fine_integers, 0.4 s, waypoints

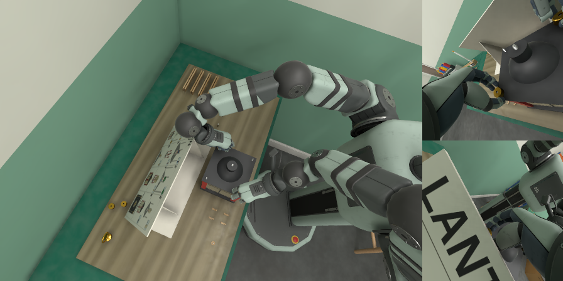R 496 -124 194, -7 0 -100, -100 -2 7, 25, tips 12 21 104, 20 58 106, 5 58 105, -8 34 55. L 420 35 194, 6 3 -100, -93 -36 -7, 25, tips 12 -20 104, 20 -58 105, 5 -58 105, -8 -34 56. Base. Camera 572 147 880, -6 -38 -92, -100 -5 8
49596,-12416,19417,22056,-21637,-709,2468,1239,2063,10431,1984,5773,10575,537,5809,10539,-833,3377,5505,41987,3497,19364,-25421,17466,-573,2514,1208,-2023,10448,2038,-5765,10527,517,-5831,10508,-829,-3369,5552,0,0,0

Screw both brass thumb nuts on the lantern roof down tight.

49544,-12451,19304,21744,-21949,-739,1539,1239,2563,10431,1984,5073,10575,537,5309,10539,-884,3358,5463,41985,3461,19355,-25178,17816,-557,1683,1308,-2523,10448,2038,-5265,10527,517,-5331,10508,-828,-3386,5491,34,25,1
